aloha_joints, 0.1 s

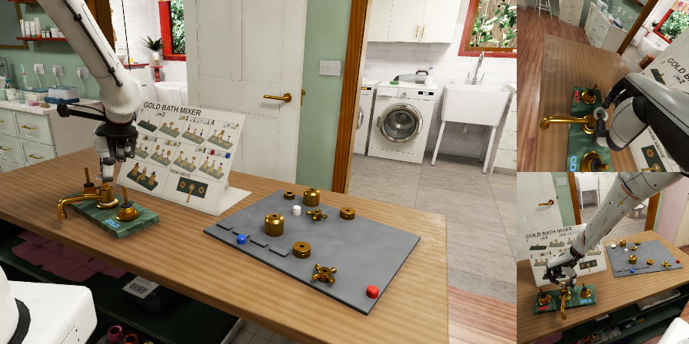R joints 2 21 116 59 32 -95, 628 104 108, -4 14 -99, 87 49 3, 17, tips 24 39 155, 25 91 157, 9 63 89, -14 61 80, -31 59 73. Torso joints 547. Base. Camera -191 -369 464, 93 6 -36, 8 -100 2
[0.036, 0.368, 2.023, 1.037, 0.557, -1.658, 0.12, 0.024, 0.039, 0.155, 0.025, 0.091, 0.157, 0.009, 0.063, 0.089, -0.014, 0.061, 0.080, -0.031, 0.059, 0.073, 0.547, 0.000, 0.000, 0.000]

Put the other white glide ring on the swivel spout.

[0.036, 0.377, 2.025, 1.061, 0.551, -1.680, 0.01, 0.024, 0.044, 0.153, 0.026, 0.087, 0.155, 0.009, 0.064, 0.089, -0.014, 0.061, 0.079, -0.030, 0.059, 0.073, 0.547, 0.000, 0.000, 0.000]
